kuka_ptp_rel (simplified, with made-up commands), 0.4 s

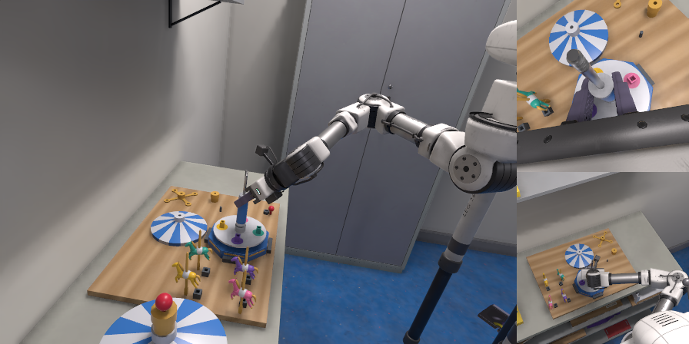R joints 64 95 -102 126 -137 78 95, 761 -77 158, 62 -27 -74, -40 -92 0, 25. Torso joints 680. Base. Camera 681 696 611, 6 -91 -42, -99 -12 12

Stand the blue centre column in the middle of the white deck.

PTP_REL {A1 -0.13, A2 -0.25, A3 -0.29, A4 -0.18, A5 -0.35, A6 -0.06, A7 0.07}
GRIP(39.5)
